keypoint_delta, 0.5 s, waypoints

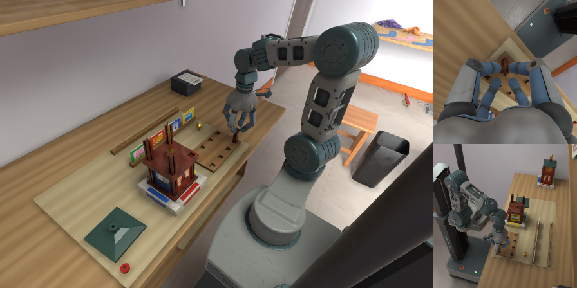R 124 550 692, 0 100 0, -55 0 -83, 30, tips 0 -24 157, 24 0 157, 0 25 157, -25 0 157. Base. Camera 655, 5 68 73, 100 -8 0

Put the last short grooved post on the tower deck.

R500518500503499505498499497t500500500i500500500m500500500r500500500 B500500500
